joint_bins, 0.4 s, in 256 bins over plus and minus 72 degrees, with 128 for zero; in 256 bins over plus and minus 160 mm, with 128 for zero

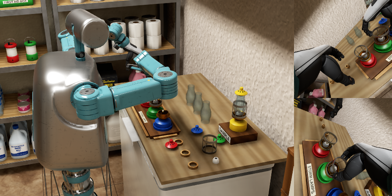R joints 101 -3 -89 96 60 -73 66, 424 161 166, 0 0 -100, 79 61 0, 59, tips 15 8 124, 21 81 125, 4 82 126. L joints 102 97 -77 138 81 -73 38, 381 358 220, 0 0 -100, -100 9 0, 77, tips 15 0 125, 21 -93 126, 4 -93 126. Torso joints 295. Base. Camera -34 -1480 957, 22 87 -44, 97 -26 -2

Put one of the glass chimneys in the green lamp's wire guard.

132 134 133 132 134 125 124 144 128 133 128 128 124 128 128 123 128 122 99 127 120 116 127 141 206 128 128 128 128 128 128 128 128 128 128 128 128 128
